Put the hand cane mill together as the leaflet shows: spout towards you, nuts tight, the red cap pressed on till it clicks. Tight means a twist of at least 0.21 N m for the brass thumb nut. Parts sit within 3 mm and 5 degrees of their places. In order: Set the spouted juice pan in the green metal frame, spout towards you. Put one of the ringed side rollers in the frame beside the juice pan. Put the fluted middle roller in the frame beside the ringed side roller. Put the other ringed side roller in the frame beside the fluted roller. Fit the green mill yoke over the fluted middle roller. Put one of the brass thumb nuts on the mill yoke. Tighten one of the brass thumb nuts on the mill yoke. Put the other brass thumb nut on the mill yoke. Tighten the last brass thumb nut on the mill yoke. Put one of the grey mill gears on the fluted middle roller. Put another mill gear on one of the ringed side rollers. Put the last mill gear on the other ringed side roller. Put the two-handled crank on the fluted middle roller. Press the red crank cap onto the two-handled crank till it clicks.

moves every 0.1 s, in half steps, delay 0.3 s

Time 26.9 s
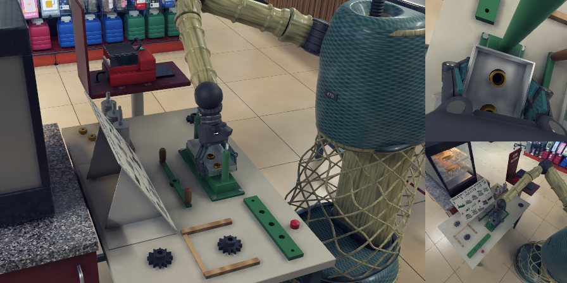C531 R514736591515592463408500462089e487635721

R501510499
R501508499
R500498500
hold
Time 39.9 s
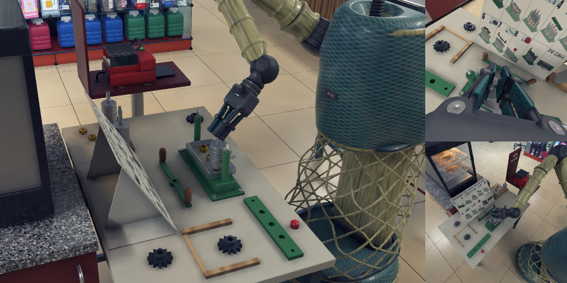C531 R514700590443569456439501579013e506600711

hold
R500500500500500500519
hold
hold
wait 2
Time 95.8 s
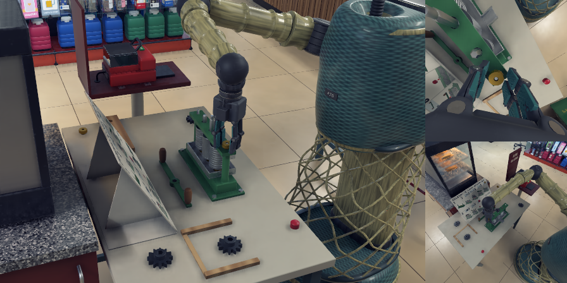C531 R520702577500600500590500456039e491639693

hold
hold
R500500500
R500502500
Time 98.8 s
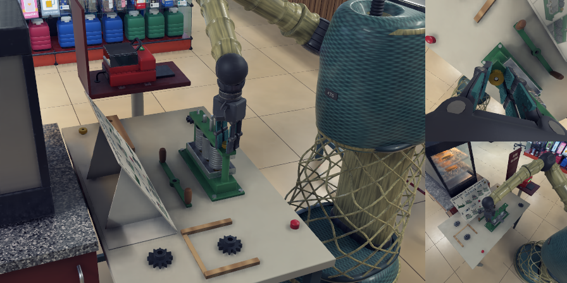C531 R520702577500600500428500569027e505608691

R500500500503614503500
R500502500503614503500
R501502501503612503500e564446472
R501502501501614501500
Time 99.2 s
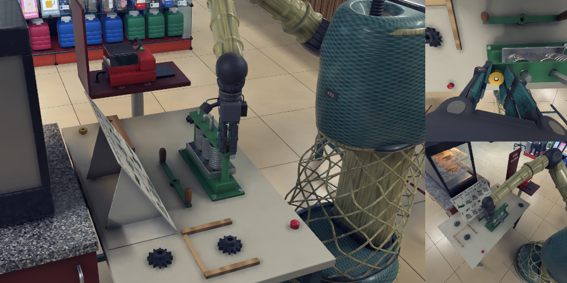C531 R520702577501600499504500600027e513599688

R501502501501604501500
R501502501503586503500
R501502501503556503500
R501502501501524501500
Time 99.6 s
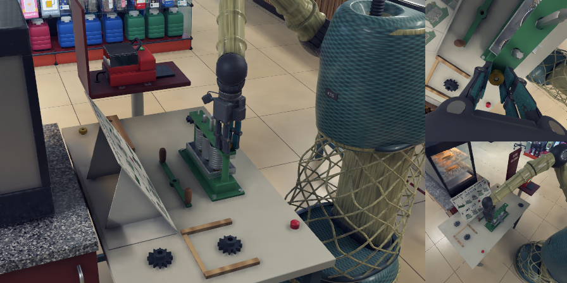C531 R520702577501600499578500563027e526588683

hold
hold
R500500500500500500490
hold
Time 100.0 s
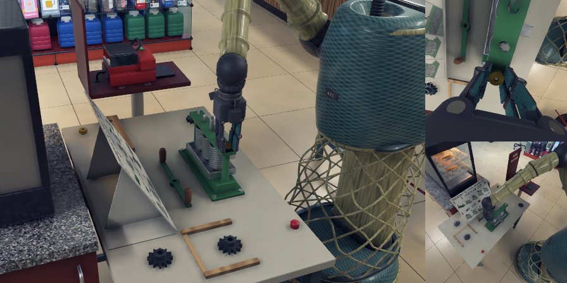C531 R520702577500600500594500533027e534583679

hold
hold
R500500500500500500500
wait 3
R501500501500472500512
R500500503500442500500
R500502503500416500500
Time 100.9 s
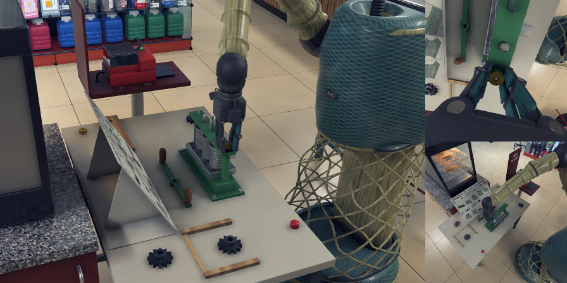C531 R520702577500600500595500532027e534583679

R500502500501396499500
R501500499501388499500
R499500499500388500500
R500500500499388499500
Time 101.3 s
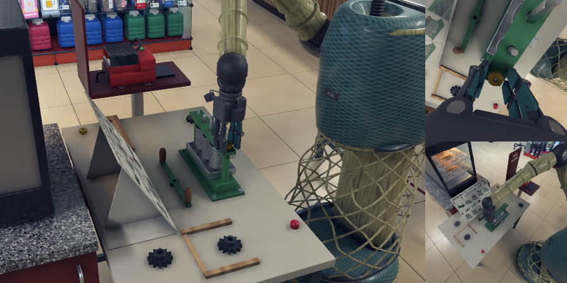C531 R520702578500600500575500566039e527587682

R500498500500386497500
R500500500501388499500
R500500500500392500500
R501500499500392500500
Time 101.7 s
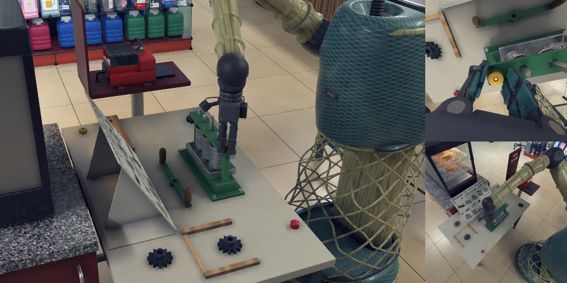C531 R520702577499600500500500600039e514598687

R500500500501392499500
R500502500501392499500
R500502500501392499500
R500500500501392499500
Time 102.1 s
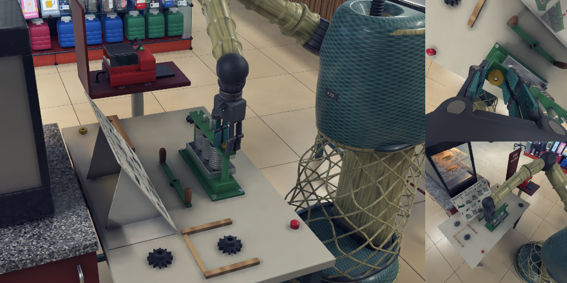C531 R520702577499600500426500567039e506608690

R501498499500392500500
R501500499500392500500
R500500500501396499500
R500500500501398499500
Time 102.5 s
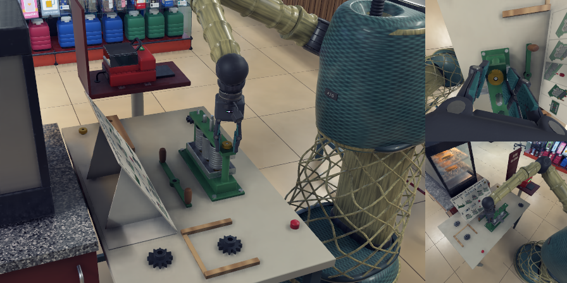C531 R520702578500600500400500492039e500618692

R500502500501398499500
R503500500501396499500
R501500499500396500500
R500500500500398500500
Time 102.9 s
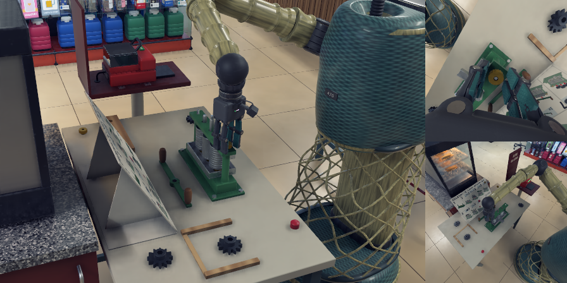C531 R520702578499600500436500423039e496626693

R500500500501398499500
R500500500501398499500
R500500500501396499500
R500500500500396500500
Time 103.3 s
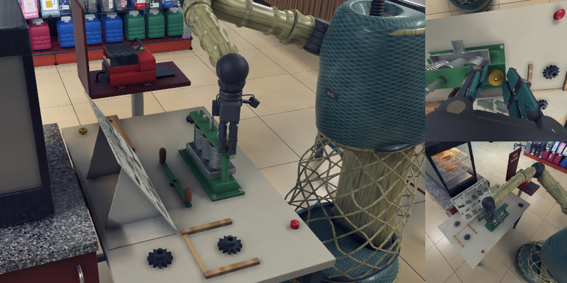C531 R520702577499600500509500400039e493632693

R501500499500404500500
R501500501500416500500
R500500500500444500500
R500500500500476500500
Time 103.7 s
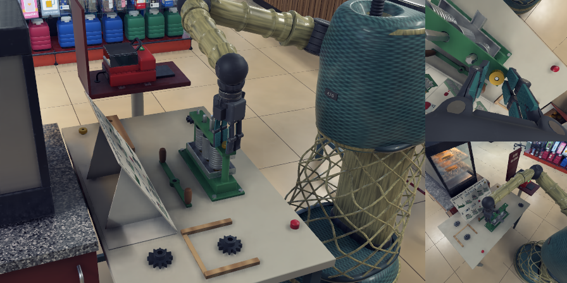C531 R520702577500600500577500436039e491638693

R501500499
hold
R501500499500500500480
R500500500500516500500e500502497
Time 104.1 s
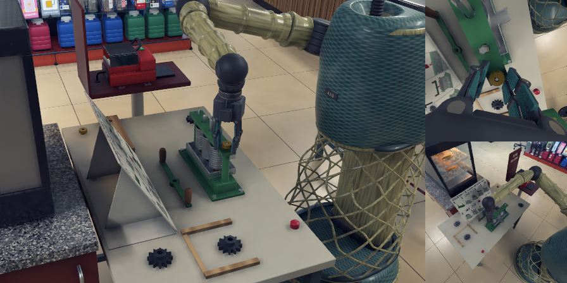C531 R520702578500600500597500474039e490641693

R500500500500542500500
R500500500500570500500
R500500500500590500500
R500500500501600501500
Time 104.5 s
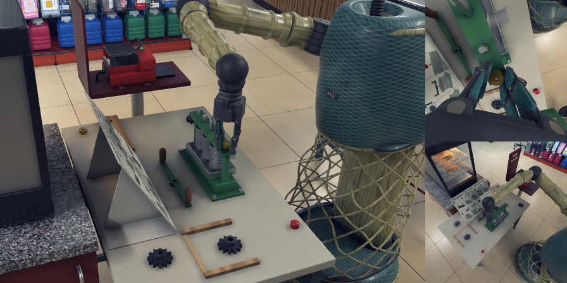C531 R521702577500600500595500470026e490641693

R500500500501604501490
R500500500500604503500
R500500500500604503500
R500500500499604501500e508476500
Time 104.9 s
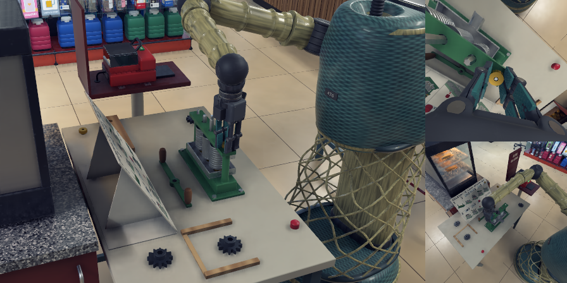C531 R520702577500600500560500420026e492636693

R500500500499604501500
R500500500499604501500
R500500500500602503500
R500500500500604503500
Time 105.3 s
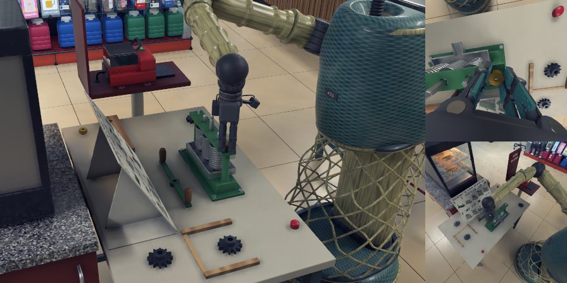C531 R520702577500600500486500401025e494630693

R500500500499606501500
R500500500499606501500
R500500500500608503500
R500500500500608503500
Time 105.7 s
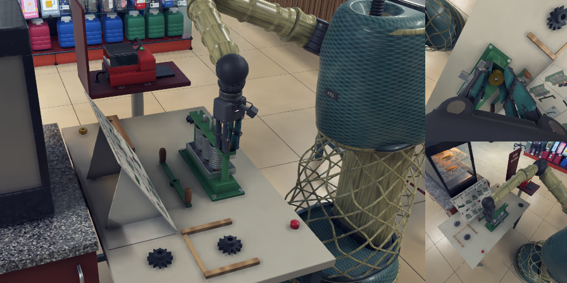C531 R520702577500600500420500440025e497623692

R500500500500608503500
R500500500500608503500
R500500500500608503500
R500502500500608503500
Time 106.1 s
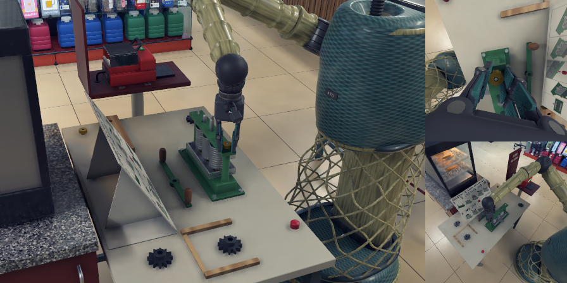C531 R520702577500600500401500517025e501615692

R501502501500608503500
R501502501501610501500
R501502501501614501500
R501502501503614503500
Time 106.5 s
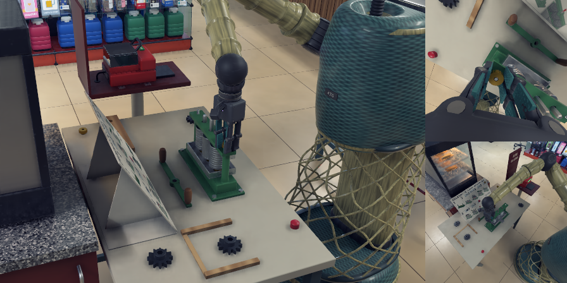C531 R520702577501600500445501584025e507606690

R501502501503614503500
R501502501501614501500e565446471
R501502501501608501500
R501502501503592503500
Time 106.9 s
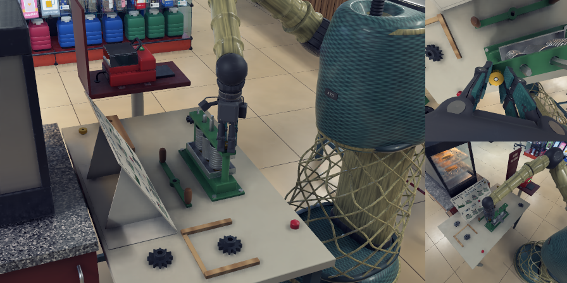C531 R520702577500600499526500597025e516596686

R501502501501570501500
R501502501501538501500
hold
hold
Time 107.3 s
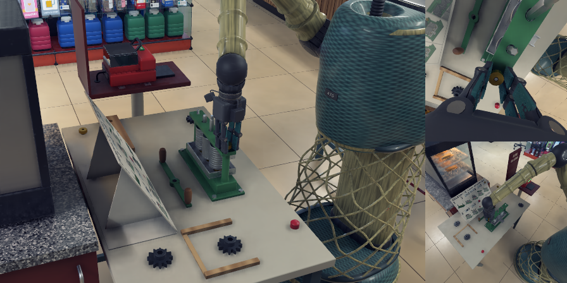C531 R520702577500600500587500549025e529586681

R500500500500500500500
hold
hold
hold
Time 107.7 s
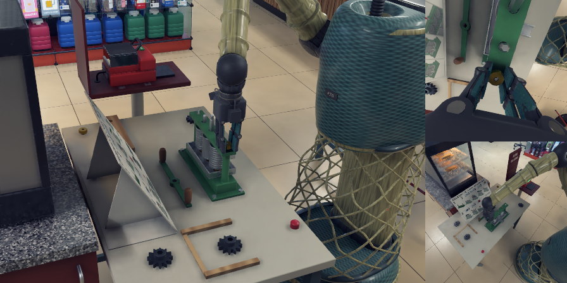C531 R520702577500600500594500533025e532584680

hold
R501500501501472501513
R501502501500442500500
R500502500501414499500
R499500501501396499500
R501500499501388499500
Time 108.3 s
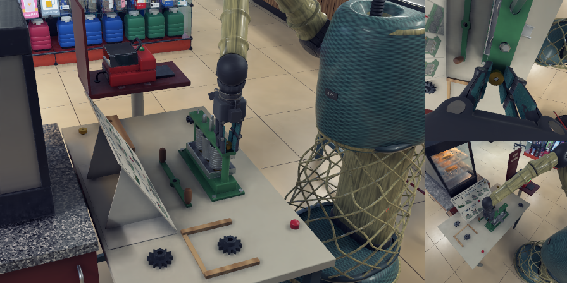C531 R520702577499600500591500540032e531584680

R501500499499388499500
R500500500499386499500
R500500500501386499500
R500500500501388499500
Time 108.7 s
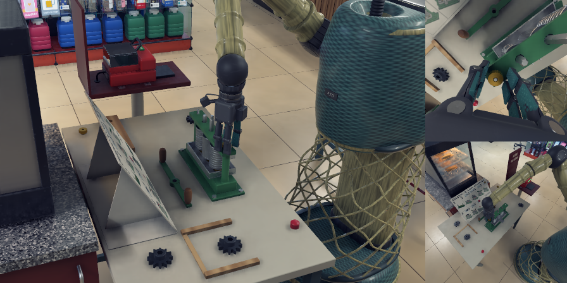C531 R520703578500600501541499591038e519593685

R501500499501392499500
R500500500500392500500
R500500500499392499500
R501500499500392497500
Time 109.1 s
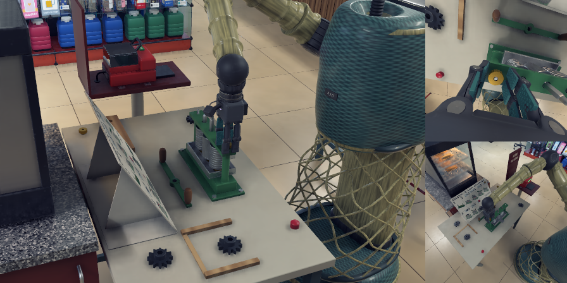C531 R520703577500600500457499590038e509605689

R500500500501392499500
R500500500500394500500
R501500499500396500500
R500500500501396499500
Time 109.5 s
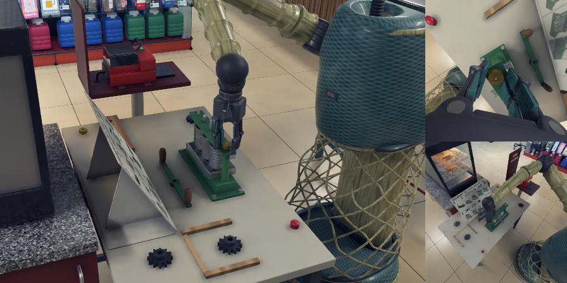C531 R520702578500600500405500531038e502614692

R500502500501396499500
R501500499501398499500
R500500500500398500500
R501500499500396500500
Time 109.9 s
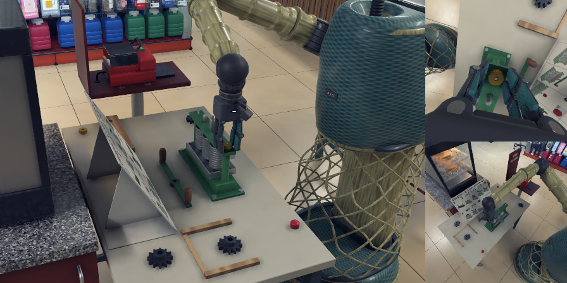C531 R520702578500600500412500453038e497623693

R500500500500396500500
R500500500501398499500
R500500500501398499500
R501500499500396500500
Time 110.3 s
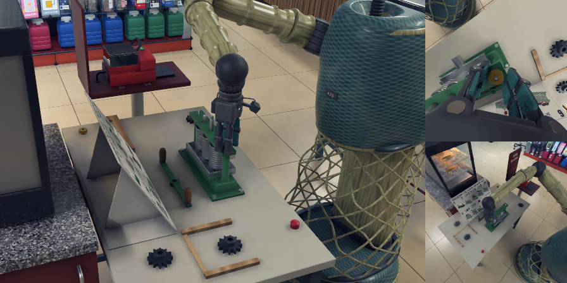C531 R520702577500600500471500404038e494630693

R500500500500396500500
R501500501500396500500
R503502500501404499500
R501500499501414501500
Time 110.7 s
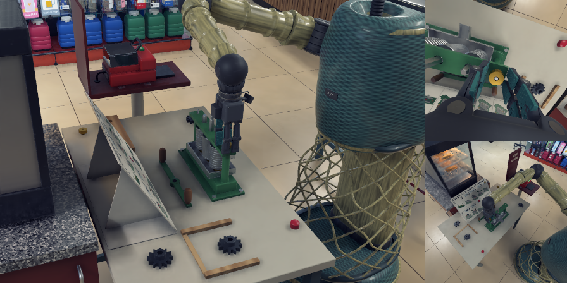C531 R520703577500600500546500411038e492636693

R500500500501440501500e496518498
R500500500500472500500
hold
hold
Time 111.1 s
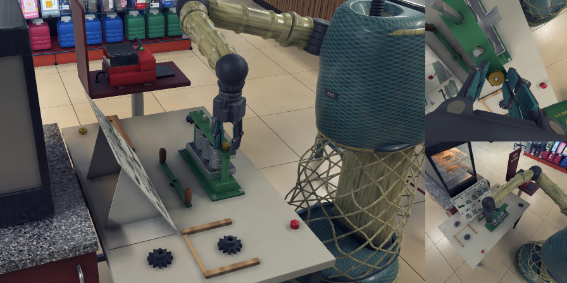C531 R520703577500600500593500464038e491640693

hold
R501500499500526500473
R500500500500554500500
R501498501500576500500
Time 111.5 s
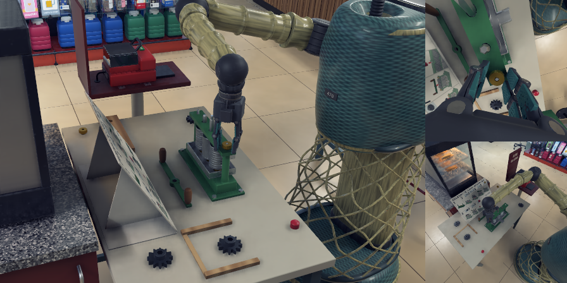C531 R520703577500600500597500476038e490642693

R500498500499594501500
R500498500499602501500
R500498500500602500500
R500498500500602500500
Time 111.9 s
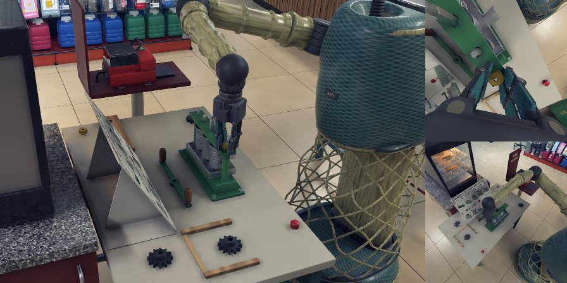C531 R521703577500600500583500444025e491640693

R500498500501602501500
R500498500500604503500e510474499
R500498500500604503500
R500498500499602501500
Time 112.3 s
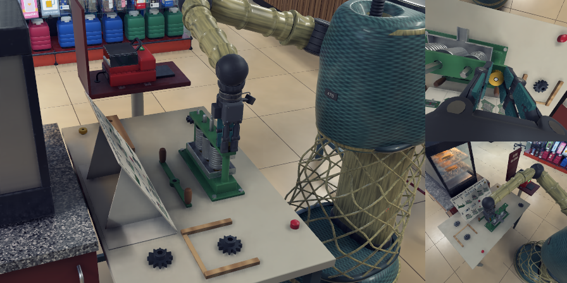C531 R520703577500600500521500402025e493634693

R500498500499602501500
R500500500500602503500
R500500500500606503500
R500500500500608503500
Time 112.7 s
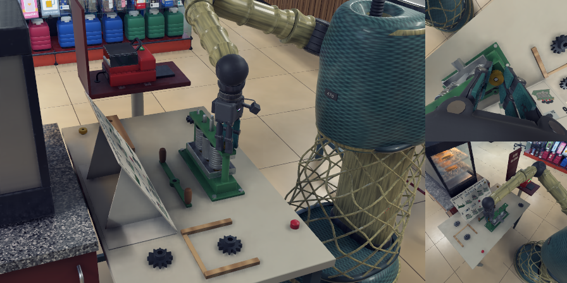C531 R520703577500600500446500416025e495628693

R500500500499608501500
R500500500500606503500
R500500500500606503500
R500500500500608503500
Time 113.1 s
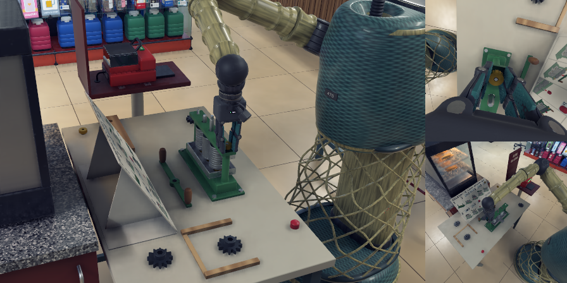C531 R520703577500600500402500480025e499620692

R500500500500608503500
R500500500500608503500
R501500501500608503500
R501500501501592504500
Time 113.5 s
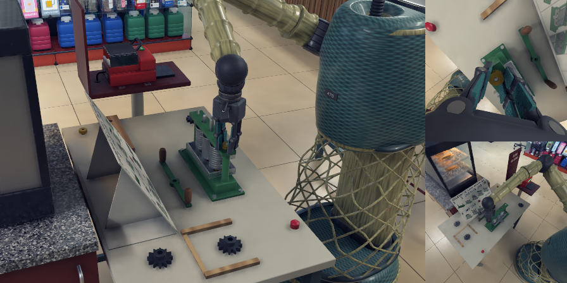C531 R520703577501600500418501557025e504612691

R501500501501564501500
R500500500501548501500
R500500500501544501500
R500500500501536501500
